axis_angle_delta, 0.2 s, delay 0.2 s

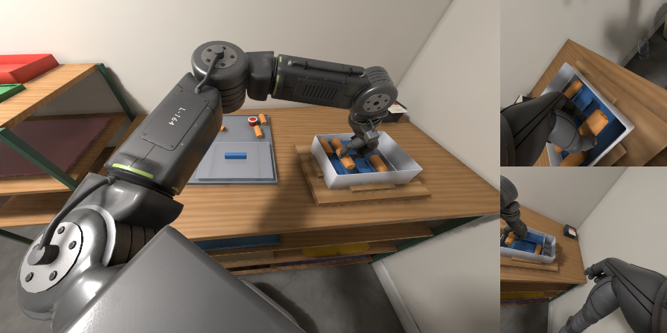R 399 -318 389, 0 0 -100, 100 0 0, 81, tips 13 -10 103, 18 89 104, 3 90 105, -11 90 102, -24 88 86. L 561 -10 124, -5 30 -95, -58 77 28, 14, tips 13 -22 105, 13 -57 105, 6 -38 52, -9 -36 47, -18 -35 43. Base. Head 33 48. Camera 119 41 468, 56 36 -75, 54 -84 0

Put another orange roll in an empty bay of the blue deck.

right position: 0.0 0.0 0.0
left position: 0.0 0.2 -0.1; rotation: -0.93 0.29 0.22 0.1; gripper: 0.0; thumb: 0.1 -1.3 -0.3; index: 0.2 1.2 -0.3; middle: 0.0 0.0 0.0; ring: 0.0 0.0 0.0; little: 0.0 0.0 0.0
base: 0.0 0.0 0.0
